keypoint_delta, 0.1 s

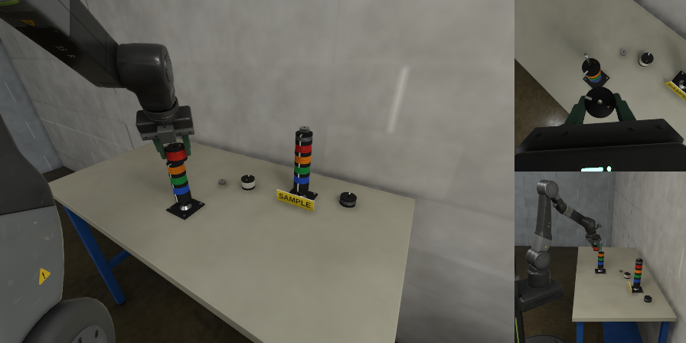R -215 242 546, -10 90 41, 97 0 24, 49. Camera 481, -2 49 87, 100 4 0

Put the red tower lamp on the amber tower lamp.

R504486511496499487471500501
